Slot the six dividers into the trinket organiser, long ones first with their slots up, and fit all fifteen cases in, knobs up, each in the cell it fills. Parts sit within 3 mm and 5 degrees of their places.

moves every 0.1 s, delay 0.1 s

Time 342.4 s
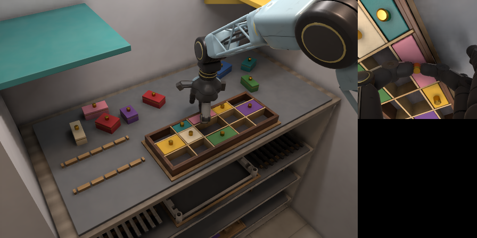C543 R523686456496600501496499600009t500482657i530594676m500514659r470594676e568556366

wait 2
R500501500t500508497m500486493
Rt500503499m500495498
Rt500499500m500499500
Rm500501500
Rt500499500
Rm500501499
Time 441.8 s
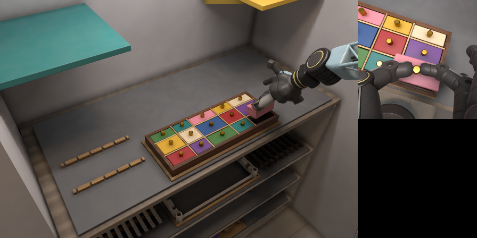C543 R574672460456579544567496574009t500482657i530594676m500513659r470594677e640554340

R503504500500500499500t500506497m500487493r500499500
Rt500503499i500499501m500492496
hold
Ri500501500r500501500
R500500500i500501500
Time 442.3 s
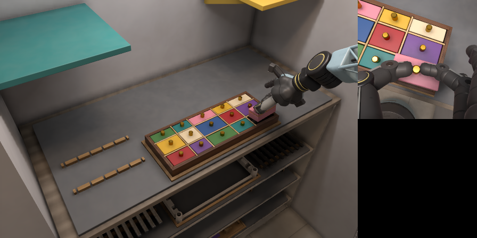C543 R576674460457579543566495575010t500481657i530594677m500514660r470594677e640554340

R499500500
hold
hold
R500500499
R501501500501501500500
R501503500501502500500
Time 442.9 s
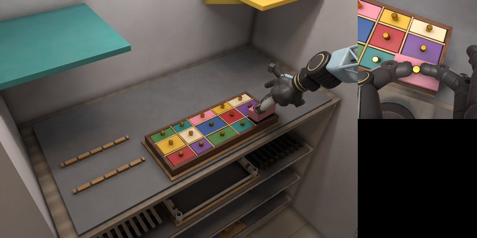C543 R576674459457579544567495575010t500481657i530595677m500514660r470594677e639554341

R500504500501502500500
R499505500
R498504501
R497503501
R497504499501499502500
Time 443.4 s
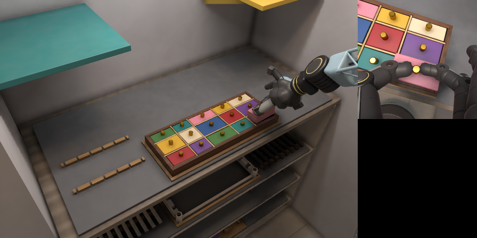C543 R575676460458579546568494573010t500481657i530595677m500514660r470594677e639554341

R499506498502499504500
R503508499503500505500t500505498i500500499m500490495
R503509499503501505500
R503510499503501505500
R503510499503500505500m500492495
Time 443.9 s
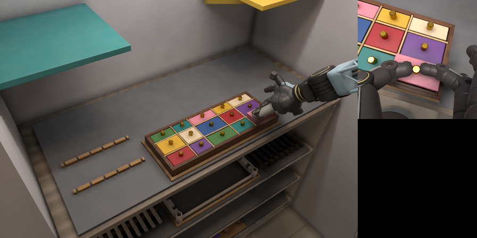C543 R575680459453573549568496573010t500481657i530594676m500514660r470594677e638554343

R503510499502500504500
R502510499502500503500
R501508500t500504498
R501504500501500501500
hold
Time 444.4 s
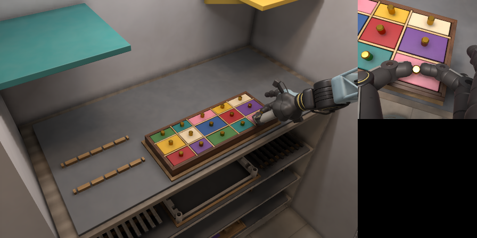C543 R576685459449569551569497573010t500481657i530595676m500514660r470594677e637555347

R500500500
hold
hold
R500500500t500502499m500495497
R500501500t500501500m500499500
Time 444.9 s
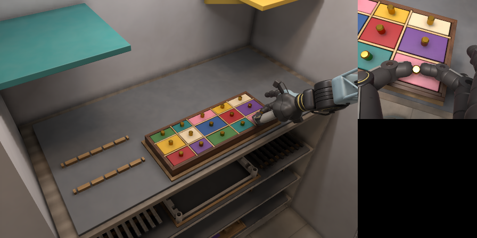C543 R576685459449569551569497573010t500481657i530595676m500514660r470594677e637555347

Rt500499500m500501500
hold
Rt500498500m500501499
Rt500498500
Rt500494500i500502499m500505499r500502499
Rt500491501i500514493m500509500r500516491
Rt500490502i500517491m500508501r500520488
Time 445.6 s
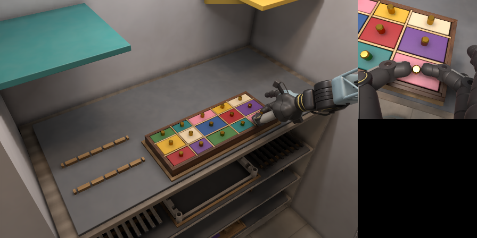C543 R576686459449569551569497573018t500477657i530596675m500518659r470595676e637555347

R500498500t500495502i500521488m500502501
R500489500t500493502i500516489m500502501r500514490
R500478500t500492501i500512491m500505500r500510493
R500468500t500492501m500509500r500508494
R500462500t500492503m500511501r500506495
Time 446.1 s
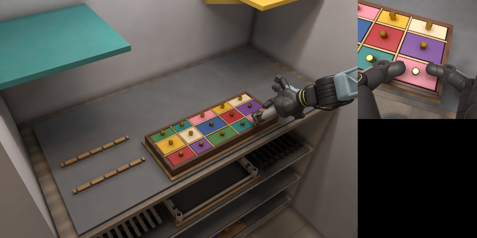C543 R576679459449569552569497573036t500467659i530620661m500526660r470620661e639554343

R500459500t500492508i500503497m500512506
R500459500t500492512i500502498m500511511
R500459501t500489514m500507512
R500464500t500489510i500504497m500510511
R500471500t500491506m500509508
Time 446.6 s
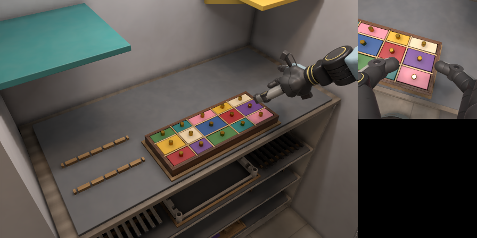C543 R576657459449568552569497573066t500453672i530622659m500542672r470624657e646553330

R500483500t500496502i500502498m500507504
hold
hold
hold
hold
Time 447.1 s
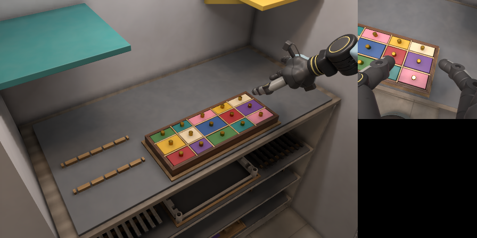C543 R576651459449569551569497573081t500447676i530625657m500550678r470624657e648553326

hold
hold
hold
hold
hold
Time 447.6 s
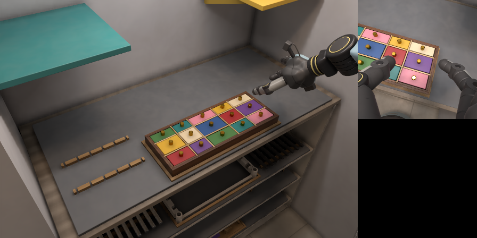C543 R576651459449569552569497573080t500447676i530625657m500550678r470624657e648553326

hold
hold
hold
hold
hold
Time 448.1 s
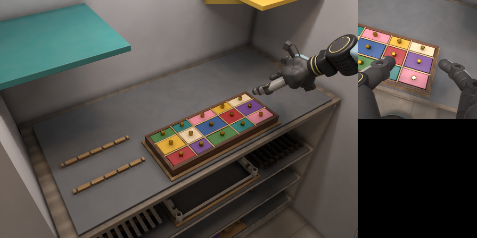C543 R576651459449569552569497573080t500447676i530625657m500550678r470624657e648553326

done
